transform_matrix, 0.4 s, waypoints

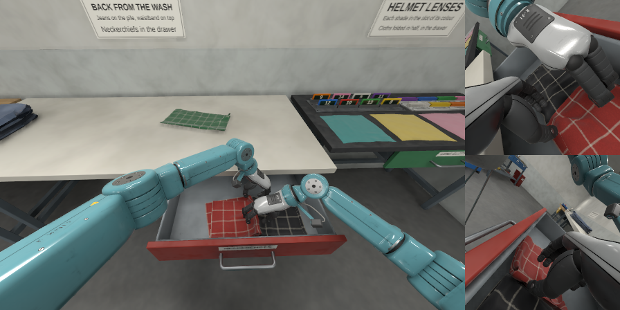R 447 -82 748, -1 24 -97, -2 97 24, 40, tips 15 20 124, 21 74 125, 4 74 125. L 542 -79 748, -1 22 -97, -2 97 22, 40, tips 15 -20 124, 21 -74 125, 4 -74 125. Base. Head 0 42. Camera 191 0 1276, 74 0 -67, 0 -100 0
right matrix: -1.000 -0.023 -0.008 0.447 -0.024 0.972 0.235 -0.082 0.002 0.235 -0.972 0.748; gripper: 0.040; thumb: 0.015 0.020 0.124; index: 0.021 0.074 0.125; middle: 0.004 0.074 0.125
left matrix: -1.000 -0.025 -0.006 0.542 -0.025 0.974 0.223 -0.079 0.001 0.223 -0.975 0.748; gripper: 0.040; thumb: 0.015 -0.020 0.124; index: 0.021 -0.074 0.125; middle: 0.004 -0.074 0.125
base: 0.000 0.000 0.000
head: 0.000 0.736

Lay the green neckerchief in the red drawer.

right matrix: -1.000 -0.026 -0.003 0.447 -0.026 1.000 0.007 -0.079 0.002 0.007 -1.000 0.814; gripper: 0.045; thumb: 0.015 0.016 0.124; index: 0.021 0.077 0.125; middle: 0.004 0.077 0.125
left matrix: -1.000 -0.024 -0.001 0.541 -0.024 1.000 0.006 -0.076 0.001 0.006 -1.000 0.814; gripper: 0.045; thumb: 0.015 -0.018 0.124; index: 0.021 -0.076 0.125; middle: 0.004 -0.076 0.125
head: 0.000 0.738
